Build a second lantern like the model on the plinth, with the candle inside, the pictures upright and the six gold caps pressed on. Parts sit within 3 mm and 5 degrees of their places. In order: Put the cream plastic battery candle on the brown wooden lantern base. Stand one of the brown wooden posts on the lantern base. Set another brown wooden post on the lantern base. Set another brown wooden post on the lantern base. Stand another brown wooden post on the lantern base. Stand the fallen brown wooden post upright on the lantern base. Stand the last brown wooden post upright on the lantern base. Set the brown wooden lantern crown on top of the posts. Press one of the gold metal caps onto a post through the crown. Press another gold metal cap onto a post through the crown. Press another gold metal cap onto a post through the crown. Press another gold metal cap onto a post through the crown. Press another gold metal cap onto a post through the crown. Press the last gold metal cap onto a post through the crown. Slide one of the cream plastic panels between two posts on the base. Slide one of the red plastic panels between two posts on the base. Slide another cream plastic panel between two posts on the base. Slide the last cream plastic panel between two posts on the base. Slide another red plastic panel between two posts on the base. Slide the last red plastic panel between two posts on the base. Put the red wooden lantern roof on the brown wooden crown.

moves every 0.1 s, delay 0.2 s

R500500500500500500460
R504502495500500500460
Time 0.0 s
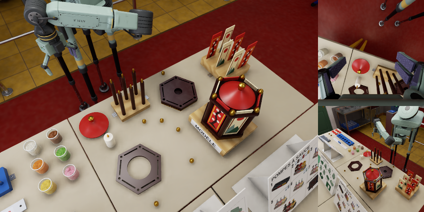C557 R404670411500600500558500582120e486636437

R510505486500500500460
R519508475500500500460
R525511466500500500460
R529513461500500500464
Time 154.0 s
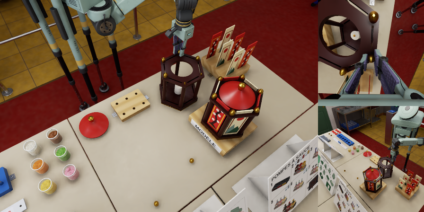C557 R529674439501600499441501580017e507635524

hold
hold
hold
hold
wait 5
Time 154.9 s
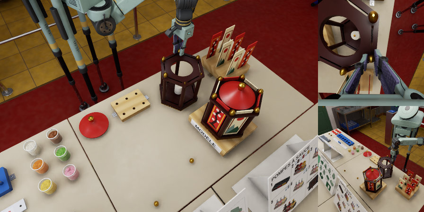C557 R529673439501600500441501580017e507634524

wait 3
R500501501
R500503501
R500503501
hold
hold
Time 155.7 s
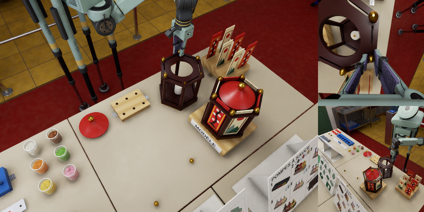C557 R529674439501600499441501580017e507635524

hold
R500499500500500500517
hold
hold
hold
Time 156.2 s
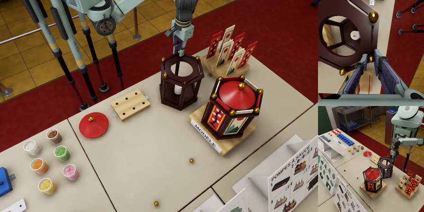C557 R529674439501600499441501580018e507635525

hold
hold
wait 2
R500495500
R500489500
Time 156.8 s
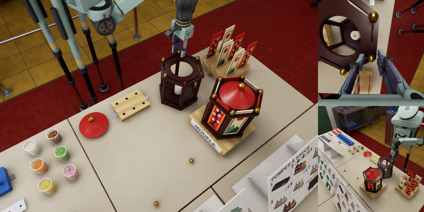C557 R529674439501600499441501580034e507635524

R500485500
R500487500
R501492500
hold
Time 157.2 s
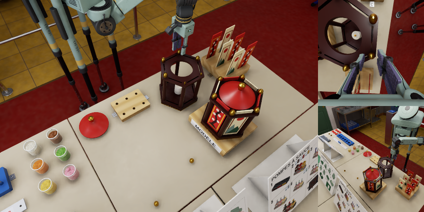C557 R529670439501600499441501580034e507634524

hold
R500500500
R500499500
R500495500e498492501
R500487500e498485501
R500482500e499480501
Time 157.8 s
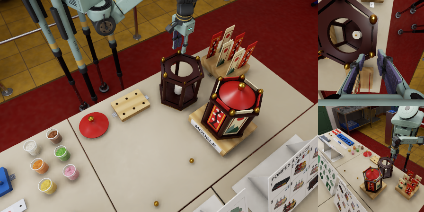C557 R529668439501600499441501580034e506633523

R500483500e500483500
R500491500e500490501
hold
R500500500
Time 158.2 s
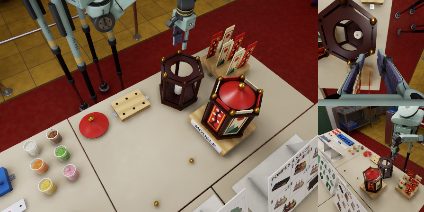C557 R529662439501600499441501580034e506626523

hold
hold
hold
B501498500
B505492499
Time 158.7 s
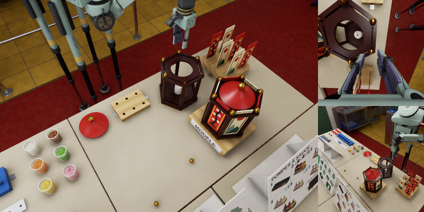C557 R529661439501600499441501580034e506625523

B510484498
B514477496
B518471495
B521466495
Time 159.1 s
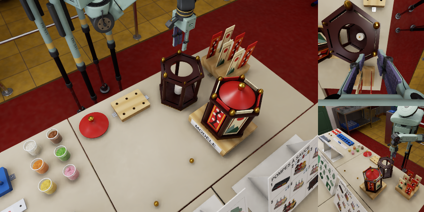C557 R529661433501600499441501581034e506625519

B523462495
B524460494
B525459494
B525459494
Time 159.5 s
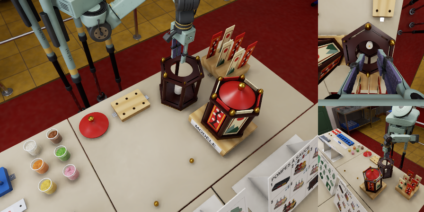C557 R526662414501600499442501582034e504625502

B524461494
B523463494
B520467495
B516474496
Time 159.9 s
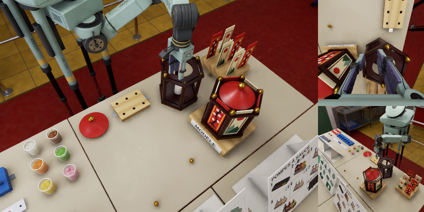C557 R523661392501600499444501583034e503625480

B512480497
B508488498
hold
hold
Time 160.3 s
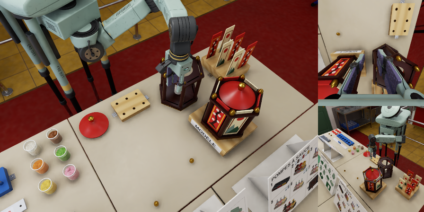C557 R520662378501600499444501583034e501625465

hold
hold
hold
hold
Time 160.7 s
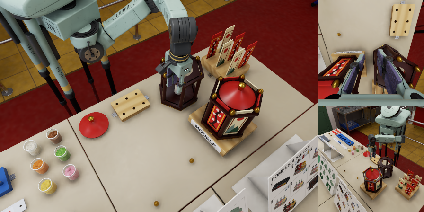C557 R520661378501600499445501583034e501625463

hold
R498505490e507508491
R496511479e514515481
R494517465e515514470
R492521458
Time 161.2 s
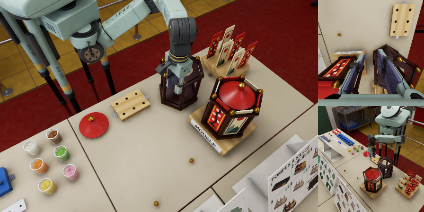C557 R520662377501600499445501583034e502626462

R490523452
R491524452
R491523452
R491523453
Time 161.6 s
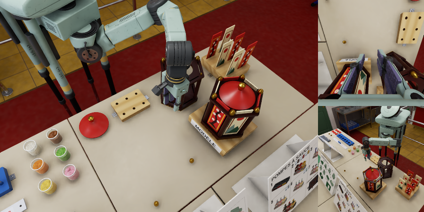C557 R517670360500600500445500583034e507631448

R491523452
R491524452
R491524452
R491524451
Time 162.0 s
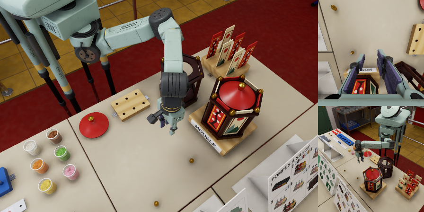C557 R513680340500600500445500583034e509634429

R491524452
R491523451
R491524451
R492524451
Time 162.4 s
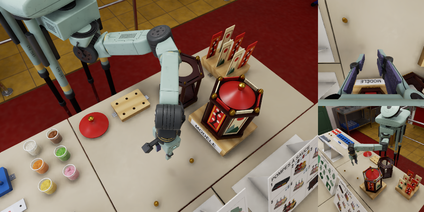C557 R510690321500600500445500583034e506640410

R491524452500500500500
R492523453e470514452
R492525454
R493526459
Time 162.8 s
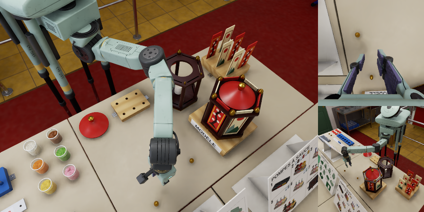C557 R506700301500600501445499583034e498647390

R495526475
R499524489
R501515497
R501505499
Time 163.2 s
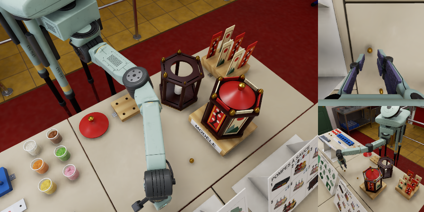C557 R502710285499600501445499583034e485655373

hold
hold
hold
hold
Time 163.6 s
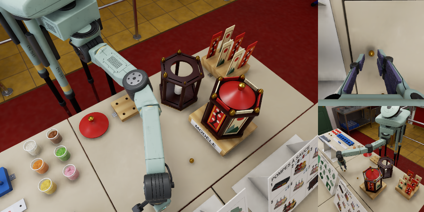C557 R503714284500600500445500583034e486657373

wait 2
R500508500
R500516501
R500520501
R500519501
R500512500
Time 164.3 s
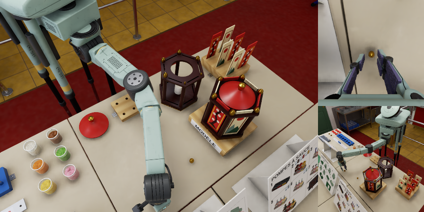C557 R503717284500600500445500583034e486658373

hold
hold
hold
hold
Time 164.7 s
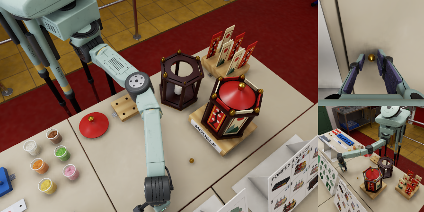C557 R503722284500600500445500583034e487660373

hold
hold
R500500500500500500466
hold
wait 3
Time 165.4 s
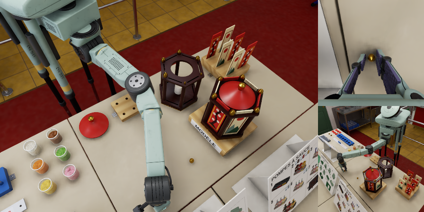C557 R503722284500600500445500583024e487660373

hold
hold
hold
R500494501
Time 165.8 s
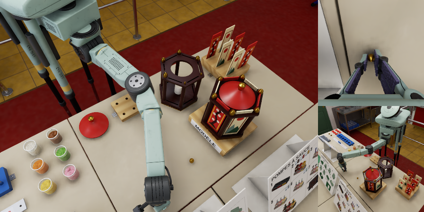C557 R503722284500600500445500583017e487660373

R500483501
R503473510
R507470525
R512471540
R513474546
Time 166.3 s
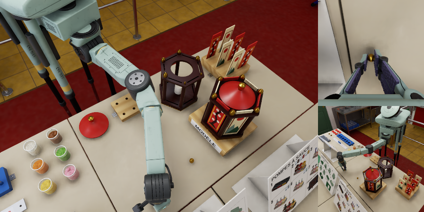C557 R503716286500600500445500583016e488657375

R513476548
R512477547
R512477548
R513477549
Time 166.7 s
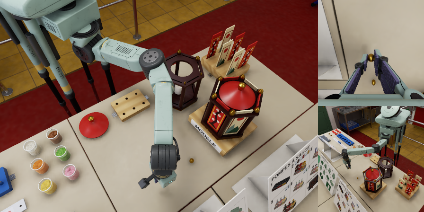C557 R508705303501600499445501583016e501648394

R513477549
R513477548
R513477548
R513477548
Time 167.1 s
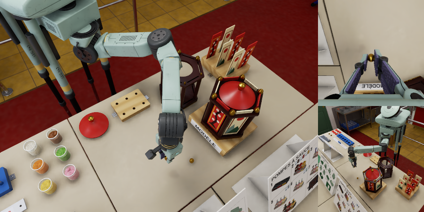C557 R513696323501600499445501583016e508641414

R514477549
R513477549
R513477549
R513476549e493487543
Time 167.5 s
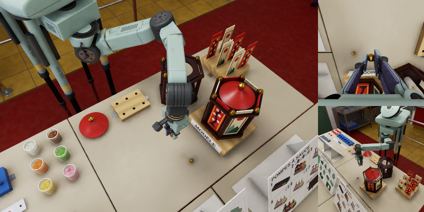C557 R519686343500600499445501583016e510636433

R513476549
R513477548
R513478548
R513477548
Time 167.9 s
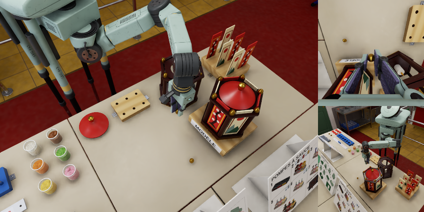C557 R524677363500600499445501583016e507631451

R513478548
R513480547
R511491538
R506507522
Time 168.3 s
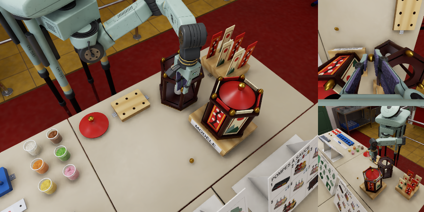C557 R529667383500600499445501583016e502629467

R502515508
R501510501
hold
hold
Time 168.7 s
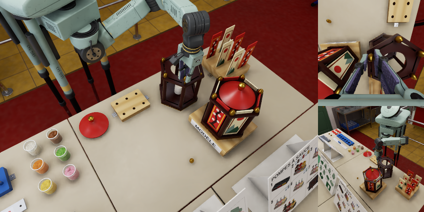C557 R532668394500600500445500583016e500631475

hold
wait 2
R501505501
R501511501
R501515501
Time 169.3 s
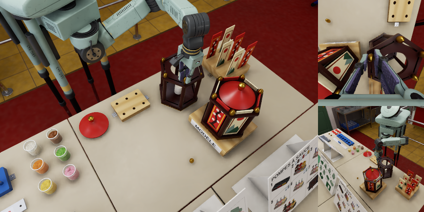C557 R532668394500600500445500583016e500631475

R500514501
R500513500
R500511500
R501511500
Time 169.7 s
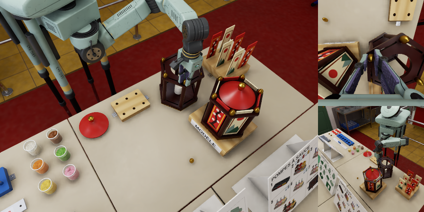C557 R533674394500600500445500583016e501634476

R501510500
R501504500
R501498500
R501497500
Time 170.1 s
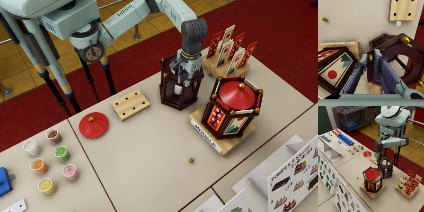C557 R532674394501600500445501583016e501634476

hold
hold
hold
hold
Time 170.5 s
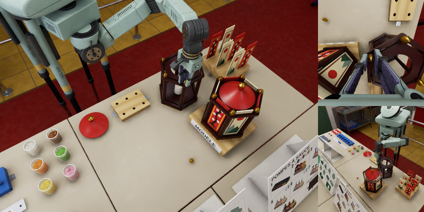C557 R533673394500600500445500583016e501634476

hold
hold
R500501500
R500502500
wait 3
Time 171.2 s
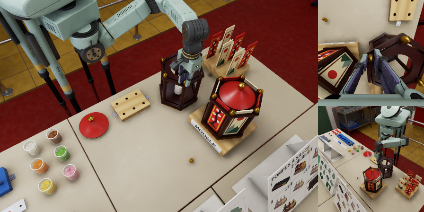C557 R533674394500600500445500583016e501634476

R500501500500500500517
hold
hold
hold
hold
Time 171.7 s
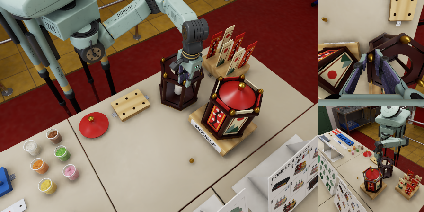C557 R533674394500600500445500583024e501634476

hold
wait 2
R500488500
R500477499500499500500
R501475489500494500500
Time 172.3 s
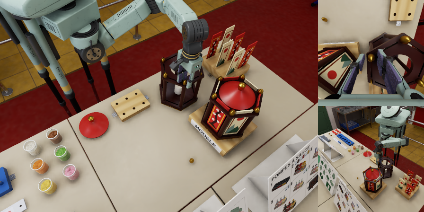C557 R533674394500600500445500583034e501634476

R502482478500488500500
R504496468500484500500
R504508464500482500500
R504517463500481499500e512506470
